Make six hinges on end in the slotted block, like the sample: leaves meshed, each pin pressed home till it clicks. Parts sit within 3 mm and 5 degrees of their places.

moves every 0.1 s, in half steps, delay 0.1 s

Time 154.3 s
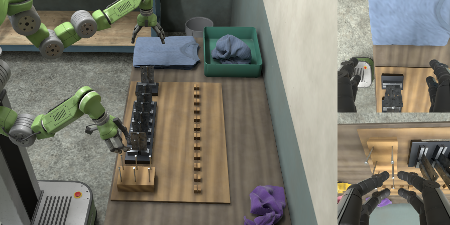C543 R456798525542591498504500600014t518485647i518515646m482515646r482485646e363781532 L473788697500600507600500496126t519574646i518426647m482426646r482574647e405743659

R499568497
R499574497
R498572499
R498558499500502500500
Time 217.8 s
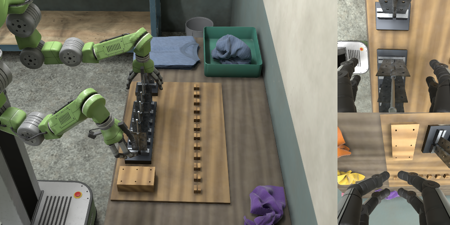C543 R462783501542591499505499600014t518485646i518515647m482515647r482485646e377771523 L471802626500600507600500496126t519574646i518426647m482426646r482574647e396759628

R486516439 L497498501
R489508463
hold
R498498499
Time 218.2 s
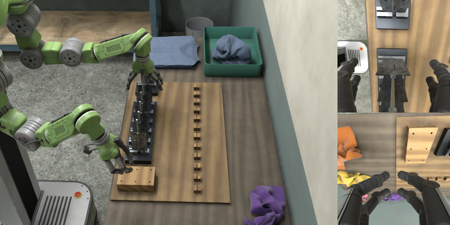C543 R460785492542591499505499600014t518485646i518515647m482515647r482485646e376772520 L471802626500600507600500496126t519574646i518426647m482426646r482574647e396759628

R499498502498500499500
hold
hold
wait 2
R497498503 L497498503
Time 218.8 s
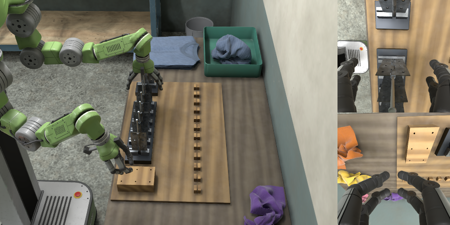C543 R461785492542591498505500600014t518485646i518515647m482515647r482485646e376772520 L471802626500600507600500496126t519574646i518426647m482426646r482574647e396759628

hold
hold
hold
L497522501
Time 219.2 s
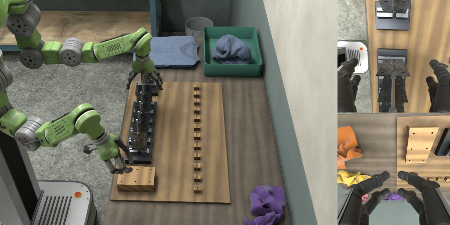C543 R460785492542591498505500600014t518485646i518515647m482515647r482485646e376772520 L471802626500600507600500496126t519574646i518426647m482426646r482574647e396759629

L497546501
L497560501
L497564501
L496564501
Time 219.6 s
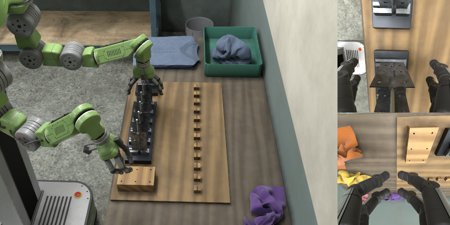C543 R460785492543590498505500600014t518485646i518515647m482515647r482485646e376772520 L471812626501600507600499496126t519574646i518426647m482426646r482574647e395765629

L494566500
L496560501
L497556503
L497552503
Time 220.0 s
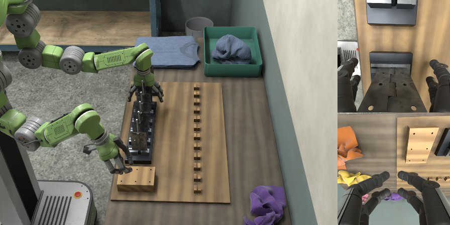C543 R460785492543590498505500600014t518485646i518515647m482515647r482485646e376772520 L471821626501600507600500496126t519574646i518426647m482426646r482574647e395769629

R499498504 L495546503
L493534502
R501500503
hold
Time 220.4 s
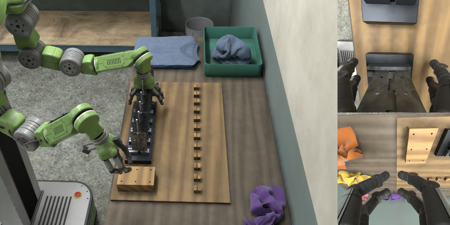C543 R460785492543590498505500600014t518485646i518515647m482515647r482485646e376772520 L471824626502600506600498496126t519574646i518426647m482426646r482574647e395772629

hold
L492510504
L491480503
L496436505
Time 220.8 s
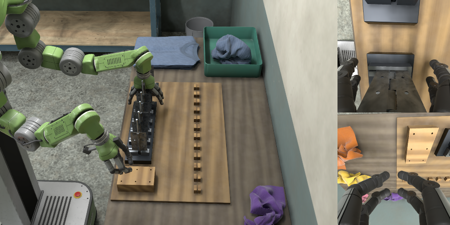C543 R460785492542591498505500600014t518485646i518515647m482515647r482485646e376772520 L471823626500600507600500496126t519574646i518426647m482426646r482574647e394771629

L497398497
L493396475
L491420451
L494470433
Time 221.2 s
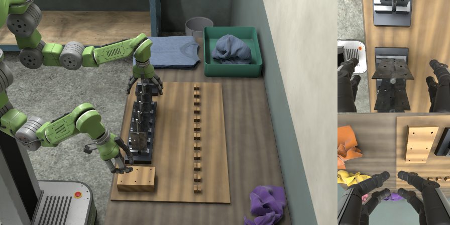C543 R460785492542591498505500600014t518485646i518515647m482515647r482485646e376772520 L471805623501600507600499496126t519574646i518426647m482426646r482574647e395763628

L497522432
L499556456
L499566485
L496570499
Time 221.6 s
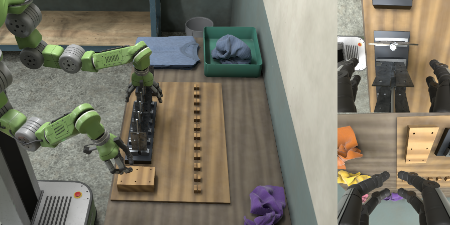C543 R460785492542591498505500600014t518485646i518515647m482515647r482485646e376772520 L471809611501600507600499496126t519574646i518426647m482426646r482574647e396763623

L493574502
L495568503
L497562503
L497556503
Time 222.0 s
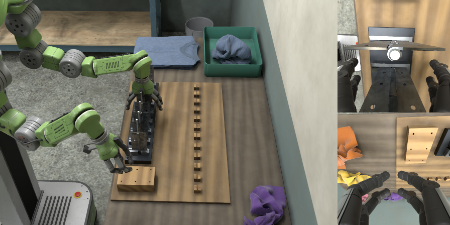C543 R460785492543590498505500600014t518485646i518515647m482515647r482485646e376772520 L470822611501600506600500496126t519574646i518426647m482426646r482574647e396771623

L495552503
L493538502
hold
hold
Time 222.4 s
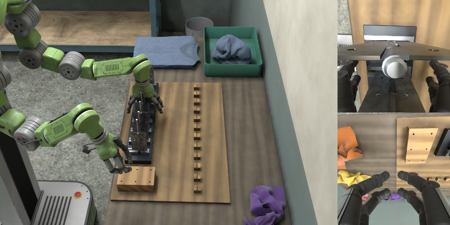C543 R460785492543590498505500600014t518485646i518515647m482515647r482485646e376772520 L471824611502600505600498496126t519574646i518426647m482426646r482574647e395773623

hold
L492510504
L492480504
L497436501
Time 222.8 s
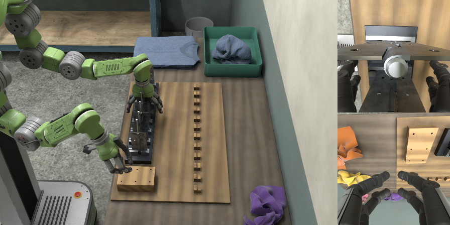C543 R460785492543590498505500600014t518485646i518515647m482515647r482485646e376772520 L470824611500600505600500496126t519574646i518426647m482426646r482574647e395773624

L499396497
L493396477
L492422453
L493472435
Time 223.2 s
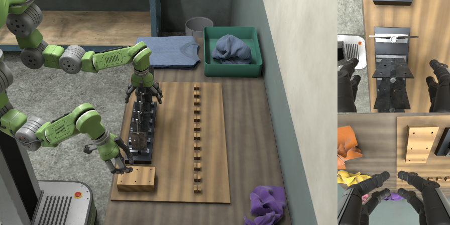C543 R460785492543590498505500600014t518485646i518515647m482515647r482485646e376772520 L470804606501600507600500496126t519574646i518426647m482426646r482574647e397761621

L496522434
L499556458
L499566485
L496564501
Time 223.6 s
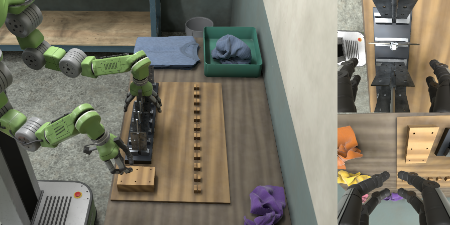C543 R461785492542591498505500600014t518485646i518515647m482515647r482485646e376772520 L470810596500600507600500496126t519574646i518426647m482426647r482574647e398764616

L492570506
L496566505
L498560506
L498554506
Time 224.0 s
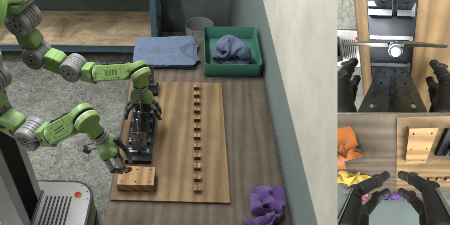C543 R460785492543590498505500600014t518485646i518515647m482515647r482485646e376772520 L470822596501600506600500496126t519574646i518426647m482426647r482574647e397772617

L496550505
L494536504
hold
hold
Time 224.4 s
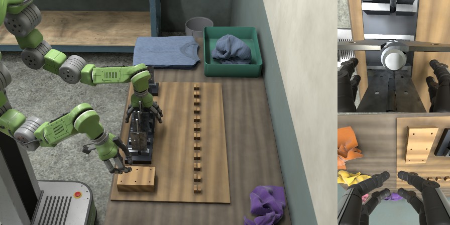C543 R460785492543590498505500600014t518485646i518515647m482515647r482485646e376772520 L470824595502600506600498496126t519574646i518426647m482426647r482574647e397773617

hold
L492508506
L491480508
L496436505
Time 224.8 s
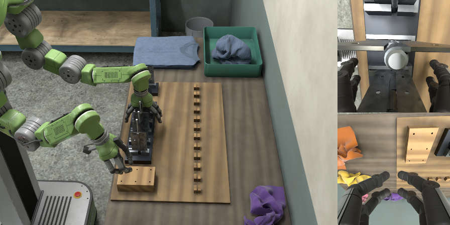C543 R461785492542591498505500600014t518485646i518515647m482515647r482485646e376772520 L469823596500600506600500496126t519574646i518426647m482426646r482574647e397772617

Re500500500 L498396499e508436494
L493396477
L492422453
L493476437
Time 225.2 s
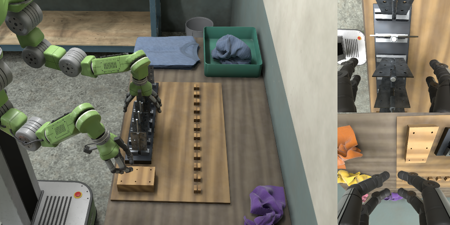C543 R460785492542591498505500600014t518485646i518515647m482515647r482485646e376772520 L469804591501600507600500496126t519574646i518426647m482426647r482574647e399760614

L498522434
L499554458
L499566485
L497564501
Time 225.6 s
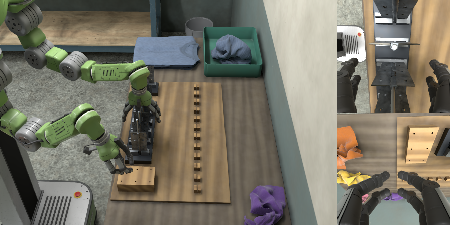C543 R461785492542591498505500600014t518485646i518515647m482515647r482485646e376772520 L469811581501600507600500496126t519574646i518426647m482426647r482574647e400764609

L494570506
L496566507
L496560505
L497554503
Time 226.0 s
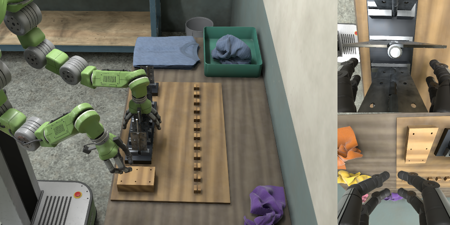C543 R460785492543590498505500600014t518485646i518515647m482515647r482485646e376772520 L469822581501600507600500496126t519574646i518426647m482426647r482574647e400770610

L496548505
L494536506
hold
hold
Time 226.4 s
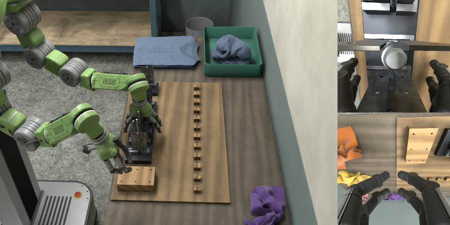C543 R460785492543590498505500600014t518485646i518515647m482515647r482485646e376772520 L469824580502600506600498496126t519574646i518426647m482426647r482574647e400771610

hold
L493508508
L493480508
L496436505
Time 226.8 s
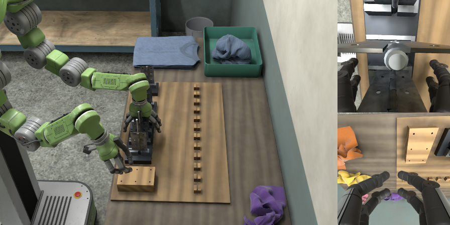C543 R461785492542591498505500600014t518485646i518515647m482515647r482485646e376772520 L469823581500600507600500496126t519574646i518426647m482426647r482574647e400770610

L496398499
L493398477
L492420453
L495470437
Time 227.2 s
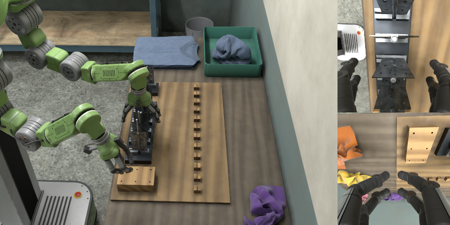C543 R460785492542591498505500600014t518485646i518515647m482515647r482485646e376772520 L469805577501600507600500496126t519574646i518426647m482426647r482574647e401762608

L498522434
L499556458
L499566485
L496564501
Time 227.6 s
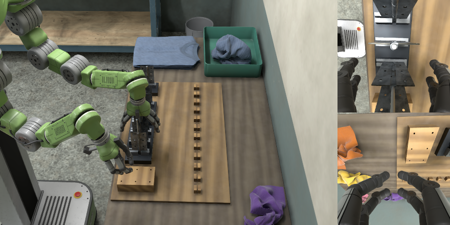C543 R461785492542591498505500600014t518485646i518515647m482515647r482485646e376772520 L469810566500600507600500496126t519574646i518426647m482426647r482574647e403761601

L493570508
L496566507
L498562506
L496556505
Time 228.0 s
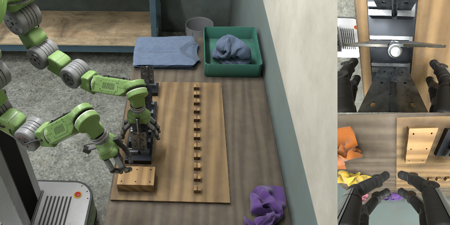C543 R460785492543590498505500600014t518485646i518515647m482515647r482485646e376772520 L468822566501600507600500496126t519574646i518426647m482426647r482574647e403768602

L496550505
L496536507
hold
L493534508
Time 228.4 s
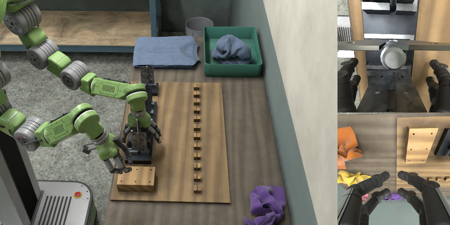C543 R460785492543590498505500600014t518485646i518515647m482515647r482485646e376772520 L469824565502600505600498496126t519574646i518426647m482426647r482574647e402769602

hold
L493530508
L493508510
L493480510
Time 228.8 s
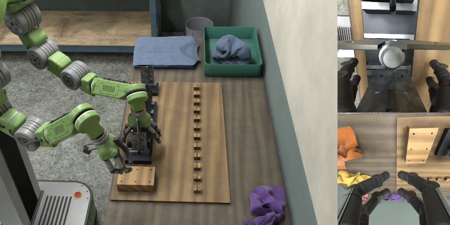C543 R460785492543590498505500600014t518485646i518515647m482515647r482485646e376772520 L468824566501600506600499496126t519574646i518426647m482426647r482574647e402769602

L496436505
L498398499
L493396477
L492420453
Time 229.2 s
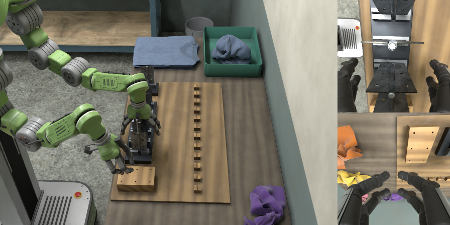C543 R461785492542591498505500600014t518485646i518515647m482515647r482485646e376772520 L468808564500600507600500496126t519574646i518426647m482426647r482574647e403761600

L495472437
L495522436
L497556457
L499566485
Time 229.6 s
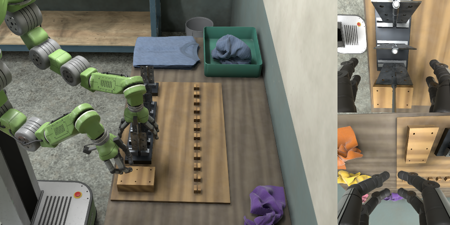C543 R460785492542591498505500600014t518485646i518515647m482515647r482485646e376772520 L468808551500600507600500496126t519574646i518426647m482426647r482574647e406758592

L495572503
L494574506
L496570505
L497564503
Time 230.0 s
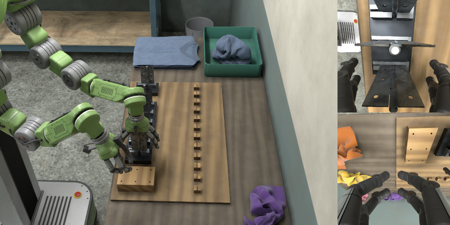C543 R460785492543590498505500600014t518485646i518515647m482515647r482485646e376772520 L468819551501600506600500496126t519574646i518426647m482426647r482574647e406763593

L496560505
L494554504
L494538504
L491534508
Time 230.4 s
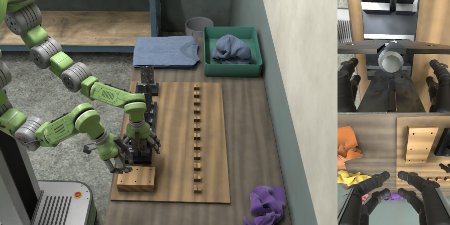C543 R460785492543590498505500600014t518485646i518515647m482515647r482485646e376772520 L468824550502600505600498496126t519574646i518426647m482426647r482574647e405765593

hold
hold
Rt500497500i500503499m500503500r500497500 L493508508
Rt500491500i500508499m500509500r500492500 L491476508
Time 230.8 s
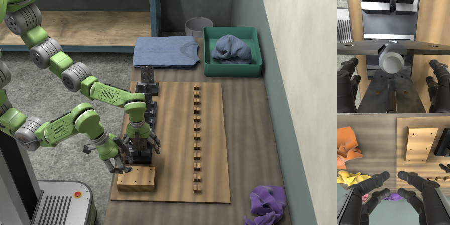C543 R460785492543590498505500600014t518485646i518515647m482515647r482485646e376772520 L468824551502600505600499496126t519574646i518426647m482426647r482574647e406765593

Rt500486500i500513500m500514500r500487500 L496430505
Rt500484500i500517500m500517500r500483500 L498388506
Rt500485500i500516500m500516500r500484500 L497376524500500500500
Rm500510500 L495384549497500501500
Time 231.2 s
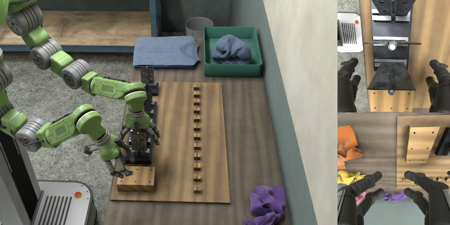C543 R461785492542591498505500600050t518466647i518533646m482533647r482467646e376772520 L468805552501600506600500495126t519574646i518426647m482426647r482574647e406758593

L500412586494500500500
Rt500499500 L505442617491500501500
L505468634491500503500
L506482638491500503500
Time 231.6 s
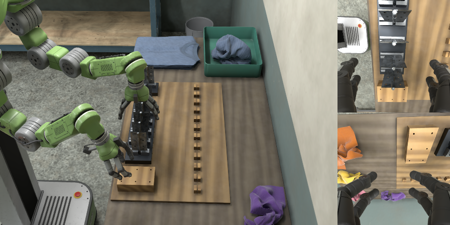C543 R460785492542591498505500600060t518462647i518538646m482537647r482462646e376772520 L468791574500600500600500495126t519574646i518426647m482426647r482574647e403753607

L504488640491500501500
L504486640489500501500
L502486639489500501500
L504488640491500501500
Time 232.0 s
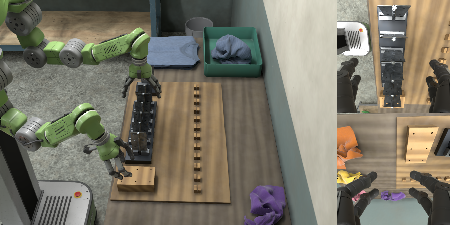C543 R460785492542591498505500600060t518462647i518538646m482537647r482462646e376772520 L470788599500600492600500495126t519574646i518426647m482426647r482574647e400754619

L504488640491500501500
L504488638489500501500
L502488631489500501500
L503488621491500501500
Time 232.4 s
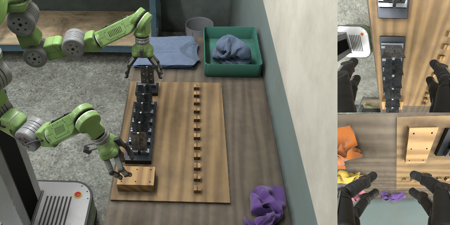C543 R461785492542591498505500600060t518462647i518538646m482537647r482462646e376772520 L471786632499598482600500495126t519574646i518426647m482426647r482574647e399749637

L502490593494500500500
L499494563
L498496531500500500500
hold
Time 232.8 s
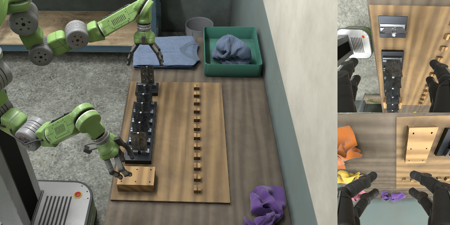C543 R460785492542591498505500600060t518462647i518538646m482537647r482462646e376772520 L472784647499598479600500495126t519574646i518426647m482426647r482574647e400746643

hold
hold
hold
hold
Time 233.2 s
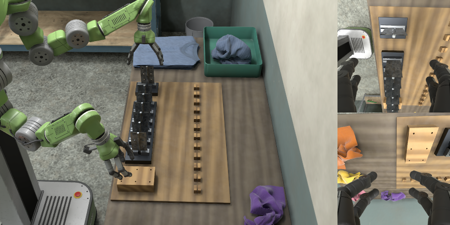C543 R460785492542591498505500600060t518462647i518538646m482537647r482462646e376772520 L472784647499598479600500495126t519574646i518426647m482426647r482574647e400746643

hold
hold
hold
hold
